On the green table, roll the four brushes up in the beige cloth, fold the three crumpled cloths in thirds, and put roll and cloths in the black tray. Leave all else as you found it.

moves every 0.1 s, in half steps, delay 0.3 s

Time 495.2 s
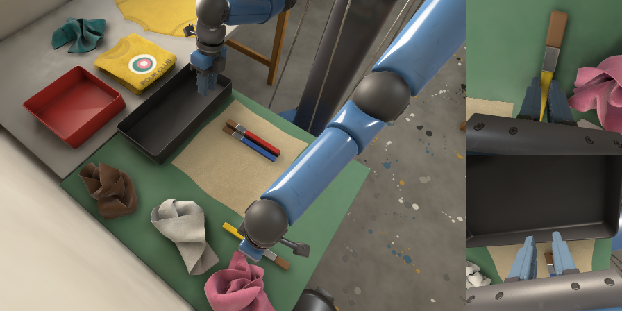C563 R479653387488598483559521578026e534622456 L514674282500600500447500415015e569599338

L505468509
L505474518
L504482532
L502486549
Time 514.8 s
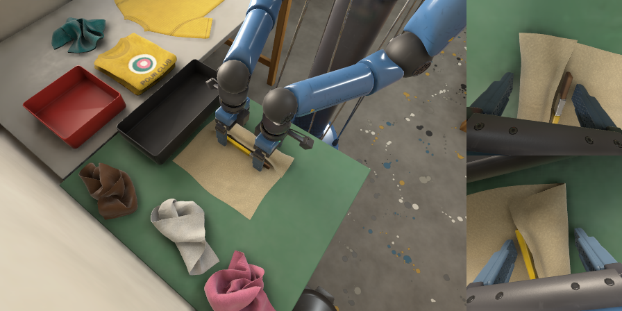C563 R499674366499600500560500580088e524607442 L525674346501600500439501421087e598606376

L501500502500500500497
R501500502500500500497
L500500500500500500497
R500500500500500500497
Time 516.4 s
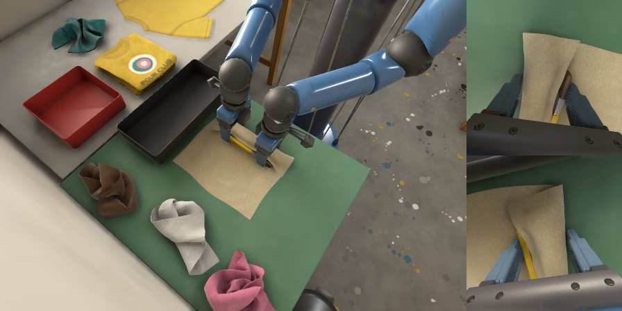C563 R500674367499600500560500580067e524607442 L526674346501600500439501420066e599606376

R502498504500500500497 L502500504500500500497
R502498504 L503500505
R502500504500500500497 L502500504500500500497
hold
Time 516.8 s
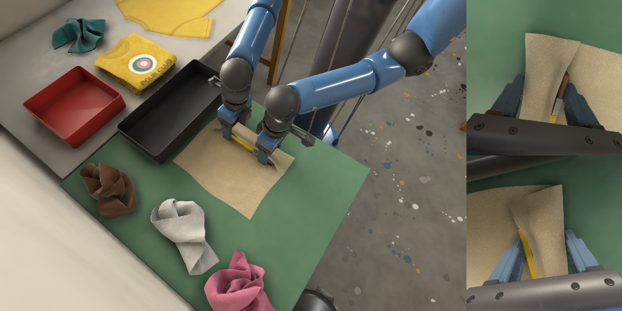C563 R500674367499600500560500580061e525608443 L526674347501600500439501420060e600607377

R500498500500500500497 L503500501500500500497
hold
R500500500500500500497 L500500500500500500497
hold
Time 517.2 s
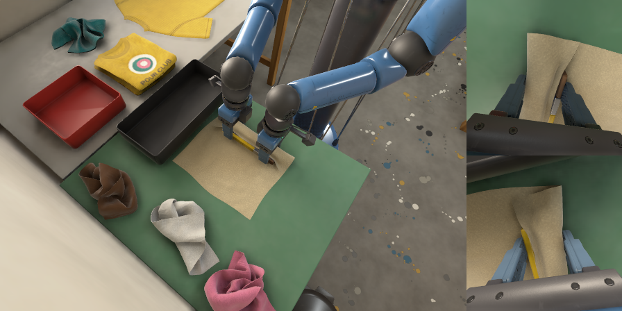C563 R501674368499600500560500580055e525608444 L527674348501600500439501420054e600607377

R500500500500500500497 L500498500500500500497
hold
L500500500500500500497
hold
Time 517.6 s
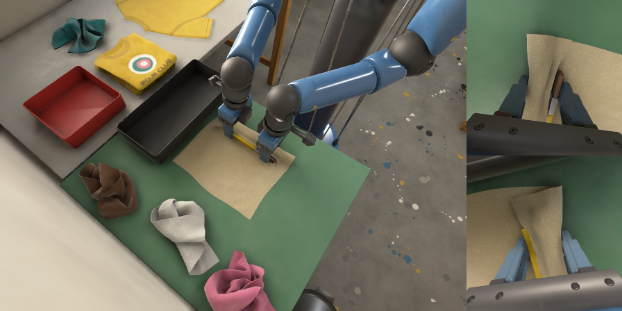C563 R501674368499600500560500580050e525608444 L527674348501600500439501420048e600607377

hold
hold
hold
hold
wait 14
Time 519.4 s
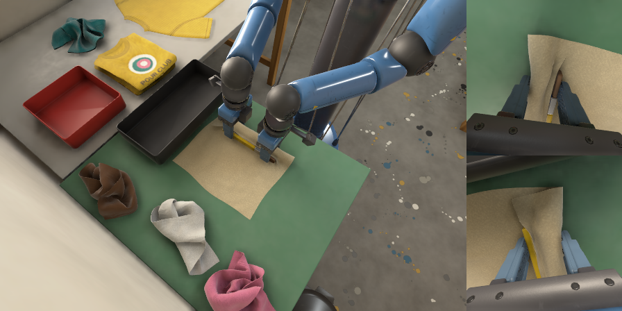C563 R501674368499600500560500580049e525608444 L527674348501600500439501420044e600607377

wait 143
R500500500500500500507 L500500500500500500508
hold
hold
hold
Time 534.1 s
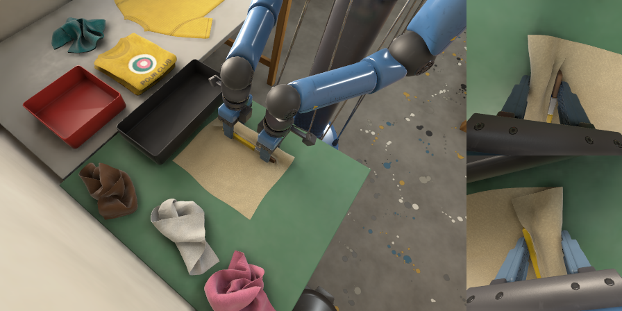C563 R501674368499600500560500580049e525608444 L527674348501600500439501420044e600607377

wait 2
L500498500
R501492502 L501492502
R501482502500500500496 L501484502
R501476502 L501476502
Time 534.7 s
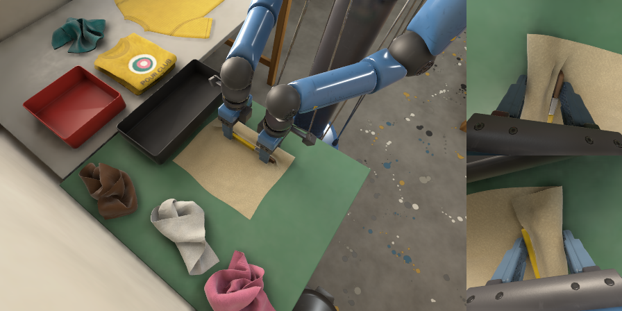C563 R501674368499600500560500580056e525608444 L527674348501600500439501420052e600607377

R501476502 L501476502
R501486502 L501486502
hold
hold
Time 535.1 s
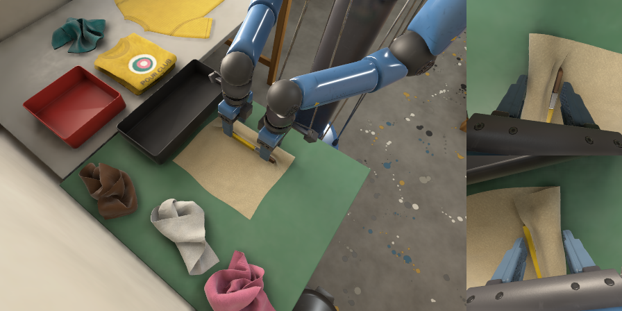C563 R501670368499600500560500580055e525608444 L527670348501600500439500420052e601607377

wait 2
R500500500504500495495 L500498500504500498495
R499502498510500493500 L500500500509500495500
R498502496511500492500 L499500498511500492500
R499502498511500492495 L499500498510500493495
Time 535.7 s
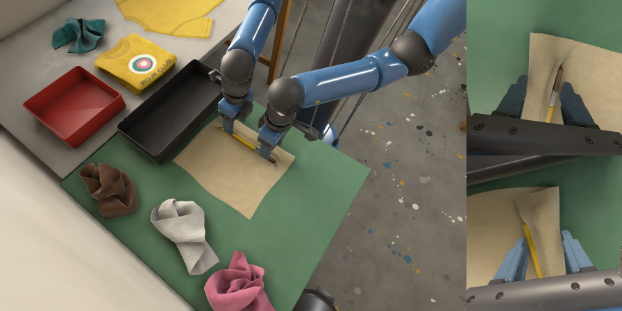C563 R501669368499600500560500580052e525608445 L527669348501600500439501420052e601607377

L499500498507500496500
R500500500502500499495 L499500498502500499495
R500498500
R499498498500500500495 L500500500500500500495
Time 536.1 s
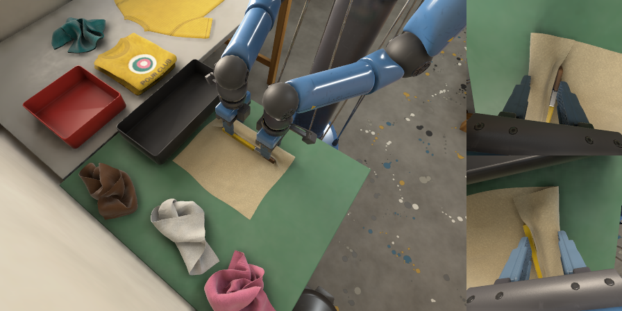C563 R501669368506600508560490580042e523607439 L527669348505600507440509421042e597606375

L499500498
R499500498500500500495 L498500496500500500495
R498500496
R498498496500500500495 L499500498500500500495
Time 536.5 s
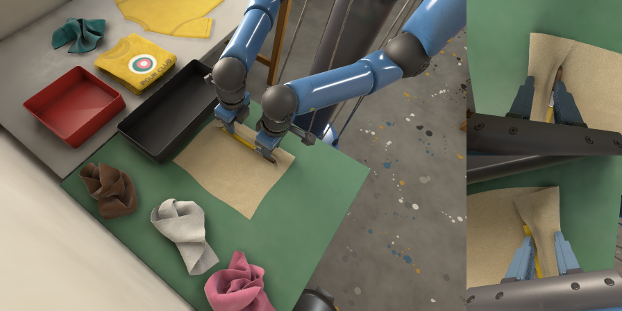C563 R500669368506599509560489580032e523607438 L527669348506599508440510421032e596606375

hold
R500500500500500500495 L500498500500500500495
L499498498
R499500498500500500495 L498500496500500500495
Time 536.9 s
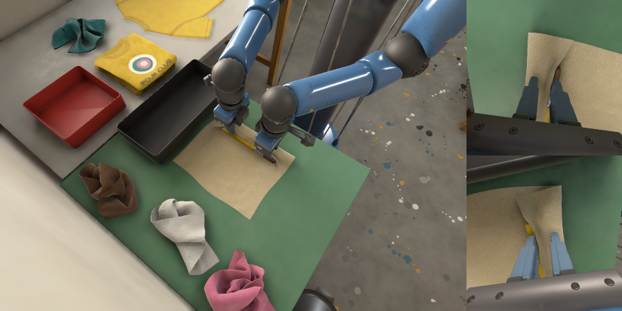C563 R500669367506599509559489580022e522607437 L526669347506599508440510421022e596606375

L499500498
R499498498500500500497 L499500498500500500497
hold
R500500500500500500497 L500498500500500500497
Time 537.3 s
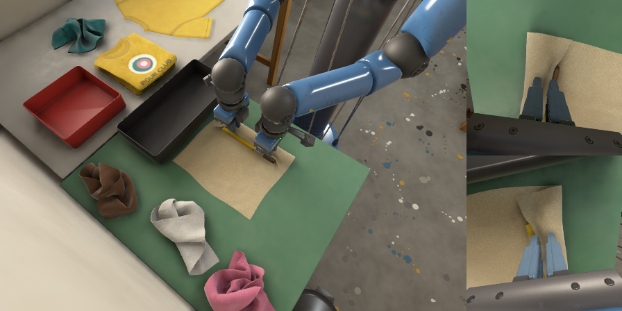C563 R500669367506599509559489580012e522607437 L526669347506599508440510421012e595606374

R500500500
hold
hold
R502494504494500506508 L502496504493500504508
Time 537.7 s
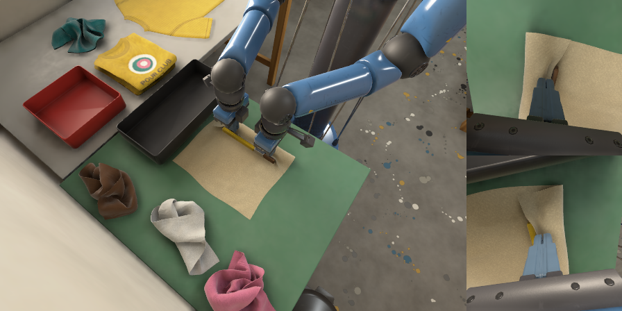C563 R500669367506599509559489580000e522607437 L526669347506599508440510421000e595606374

R504488507489500508515 L504490507489500508515
R507486510489500508500 L507488510489500508500
R507488510490500507529 L507490510490500507528
R507494510 L508494511
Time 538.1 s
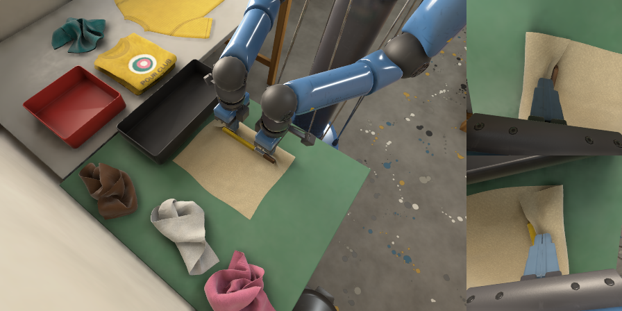C563 R500668367504600506560493580000e523607438 L526668347504600505440507421000e596606375

R508500511498500501514 L508500511498500501524
R507502510 L506502511
R505502509 L505502509
R503504505 L505504504
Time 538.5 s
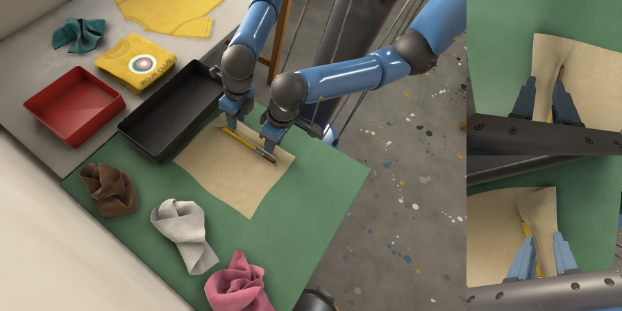C563 R502666369500600500560500580036e525608445 L528666349500600500439500421035e602607378

R501508502 L503508501
L501506502
R500502500
L500500500
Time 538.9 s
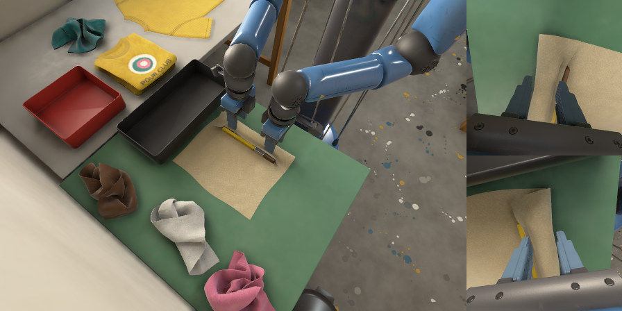C563 R502667371500600500560500580038e526608447 L529667351500600499439499420038e604607379

hold
L500500500
R502504499 L500504500
R502508499 L500508500
R500510500 L500510500
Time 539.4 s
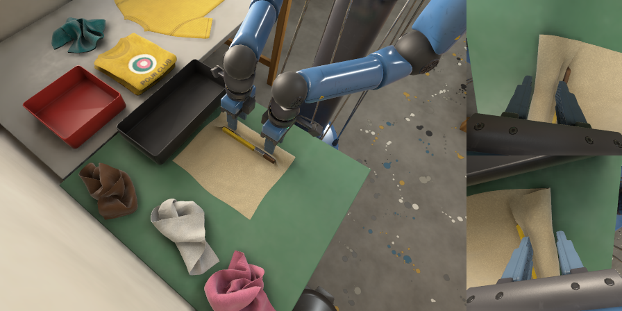C563 R502668371500600500560500580038e526608447 L529668351500600499439499420038e604607379

R500510500 L500510500
R500508500 L500508500
R500506500 L500508500
R500504500
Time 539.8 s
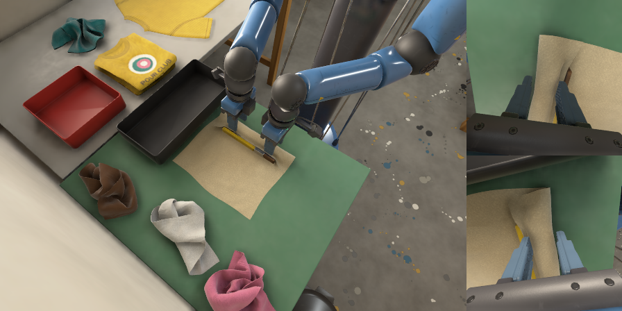C563 R503669371500600500560500580038e526608447 L529670351500600499439500420038e604607379

hold
hold
R500500500500500500496 L500500500500500500496
L500500500
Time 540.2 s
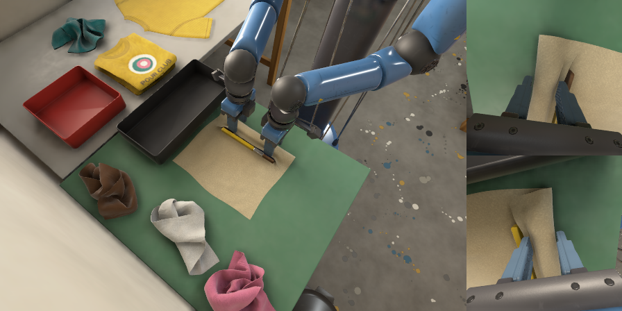C563 R503671371500600500560500580038e526608447 L529671351500600499439499420038e604607379

hold
R500500500 L500500500500500500496
R500500500500500500496
L499498498500500500496
